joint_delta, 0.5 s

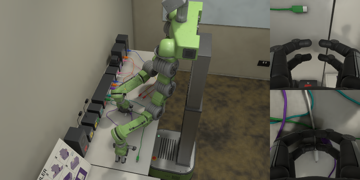R joints -49 16 34 32 134 125 4, 368 113 856, -16 -26 -95, -99 1 17, 0, tips 18 -8 130, 18 6 130, -18 9 130, -18 -8 131. L joints 61 -1 26 86 124 143 -27, 275 544 925, 0 0 -100, -1 100 0, 13, tips 19 15 130, 18 -15 131, -18 -15 130, -18 15 131. Torso joints 826. Base. Camera -31 1261 2249, 20 -69 -70, -97 -24 -4

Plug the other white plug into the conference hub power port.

R500473557503464555464500t500501499i500499499m500496498r500503498 L500500500500500500500501t500500500i500500500m500500500r500500500 B500500500
